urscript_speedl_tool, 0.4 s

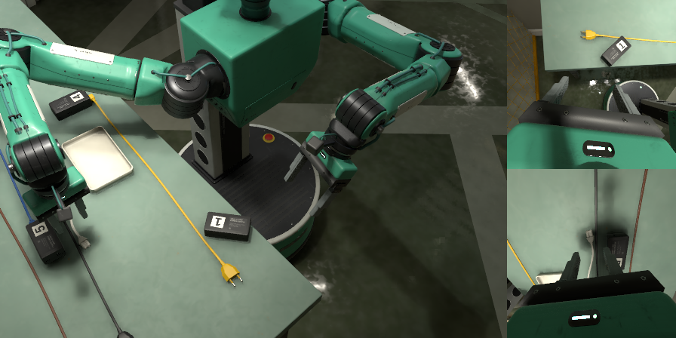R -376 910 559, 0 100 0, -75 0 -66, 46. L 111 845 586, -44 86 -25, -48 1 88, 88. Camera 994, 1 79 61, 100 -1 0

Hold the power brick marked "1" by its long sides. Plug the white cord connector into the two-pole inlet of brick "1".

speedl(in_tool([-0.004, 0.001, 0.053, 0.00, 0.02, -0.04]), a=5) # right
rq_move(148) # right
speedl(in_tool([0.064, 0.040, 0.143, -0.61, 0.29, 0.87]), a=5) # left
rq_move(52) # left
